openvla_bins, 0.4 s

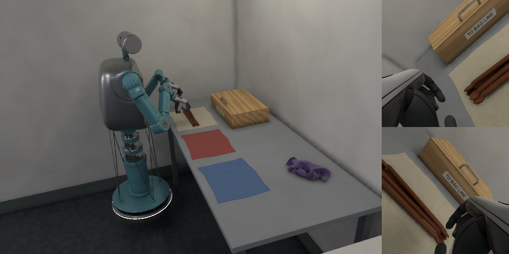R -53 -96 2169, 11 92 37, 96 -20 21, 17, tips 17 24 106, 17 70 107, 6 43 74. L -116 -222 2389, 9 89 44, -94 22 -26, 17, tips 17 -24 106, 17 -69 107, 7 -43 74. Base. Camera 963, -8 -89 -44

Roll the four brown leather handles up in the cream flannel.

128 128 128 128 128 128 46 128 128 128 128 128 128 128 128 128 128 128 128 128 128 128 111 130 143 142 128 110 142 126 116 156 128 128 128
